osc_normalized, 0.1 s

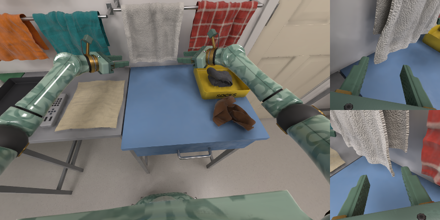R 707 -139 938, 59 74 -33, 78 -62 0, 50. L 711 144 933, 58 -74 -34, -79 -62 0, 49. Base. Head -5 55. Camera 172 -6 1282, 57 -5 -82, -9 -100 0

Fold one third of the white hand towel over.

[0.012, 0.016, -0.010, 0.000, 0.000, 0.000, 0.10, 0.015, -0.014, -0.011, 0.000, 0.000, 0.000, 0.10, 0.000, 0.000, 0.000, 0.000, 0.000]
